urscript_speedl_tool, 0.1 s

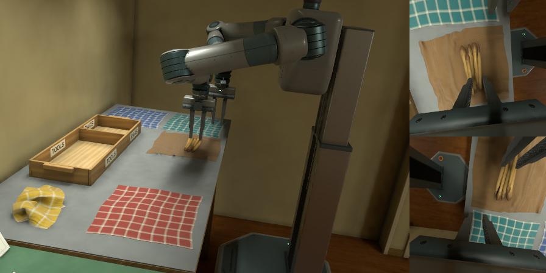R 113 522 1684, 0 100 0, -99 0 14, 29. L 18 546 1529, 0 100 0, 99 0 -14, 31. Base. Camera 604, 3 34 94, 99 -10 0

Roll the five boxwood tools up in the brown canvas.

speedl(in_tool([0.044, -0.018, 0.063, 0.00, 0.00, 0.00]), a=5) # right
rq_move(197) # right
speedl(in_tool([-0.154, 0.145, 0.026, 0.00, 0.00, 0.00]), a=5) # left
rq_move(193) # left
set_base([0.000, 0.000, 0.00])
